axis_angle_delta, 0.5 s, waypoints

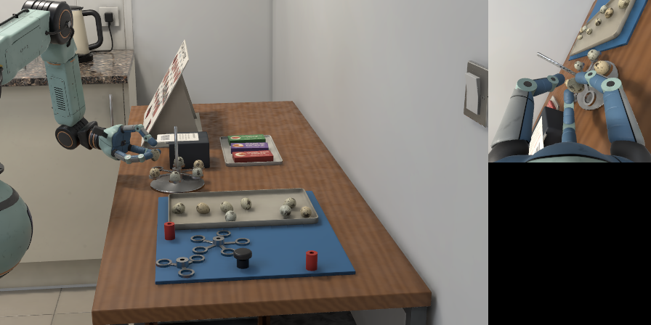R 466 141 89, 48 -87 -8, -9 4 -100, 22, tips 0 -17 145, 18 9 146, -18 9 146. Base. Camera -391 -1524 637, 54 79 -30, 82 -57 -1

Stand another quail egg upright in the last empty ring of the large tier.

position: -0.2 -0.5 0.0; rotation: 0.14 -0.13 0.98 10.5; gripper: 0.8; index: -0.4 -0.1 -0.1; middle: 0.4 -0.1 -0.1
base: 0.0 0.0 0.0
